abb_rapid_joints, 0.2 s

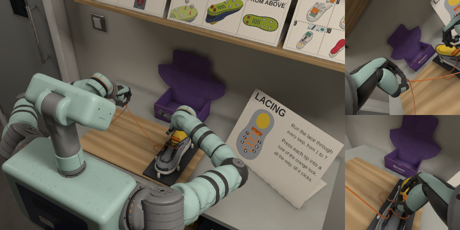R joints 66 32 -62 88 73 -69 98, 528 27 167, -17 47 -87, 98 3 -18, 3, tips 15 28 90, 15 51 92, 5 36 62. L joints 50 58 -36 124 76 -107 95, 484 202 272, 14 0 -99, -99 1 -14, 0, tips 15 -34 91, 16 -43 93, 5 -38 52. Torso joints 358. Base. Camera -366 -492 1150, 66 37 -65, 49 -87 0
T_ROB_R: MoveAbsJ [65.9,31.6,-62.5,87.6,73.0,-68.9,97.7], vmax, fine, tool0;
T_ROB_R: g_MoveTo 3.2;
T_ROB_R: Set_thumb [14.9,27.6,90.3];
T_ROB_R: Set_index [15.0,50.7,91.8];
T_ROB_R: Set_middle [5.5,36.1,62.4];
T_ROB_L: MoveAbsJ [49.9,57.9,-35.6,124.0,75.6,-107.3,94.5], vmax, fine, tool0;
T_ROB_L: g_MoveTo 0.0;
T_ROB_L: Set_thumb [14.8,-34.4,90.9];
T_ROB_L: Set_index [15.9,-43.5,92.6];
T_ROB_L: Set_middle [5.2,-38.3,52.3];
Set_torso [358.0];
Set_base [0.0,0.0,0.0];

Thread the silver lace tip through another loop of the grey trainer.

T_ROB_R: MoveAbsJ [66.0,31.3,-62.0,87.2,73.9,-69.1,99.3], vmax, fine, tool0;
T_ROB_R: Set_thumb [15.0,27.5,90.3];
T_ROB_R: Set_index [14.7,50.6,91.6];
T_ROB_R: Set_middle [5.4,36.3,62.0];
T_ROB_L: MoveAbsJ [50.3,57.5,-35.4,122.1,75.2,-106.2,92.7], vmax, fine, tool0;
T_ROB_L: g_MoveTo 0.3;
T_ROB_L: Set_thumb [15.7,-42.6,86.0];
T_ROB_L: Set_index [17.9,-35.2,86.6];
T_ROB_L: Set_middle [5.1,-38.0,52.6];
Set_base [0.0,-0.1,0.0];
